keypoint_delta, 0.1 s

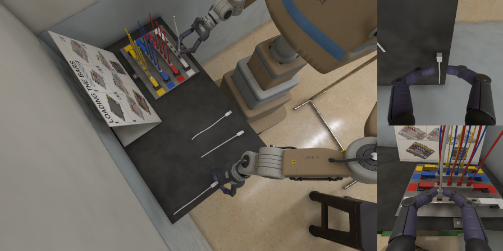R -33 786 548, -75 42 -51, -57 -1 82, 7, tips 0 -12 146, 0 11 146. L 115 823 -26, -36 89 -27, 61 0 -79, 19, tips 0 18 130, 0 -17 131. Base. Camera 860, 0 97 25, 100 0 0

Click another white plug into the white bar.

R497509497496499507503499496t500526486i500464477 L500509501501499497496499504i500500500 B500500500
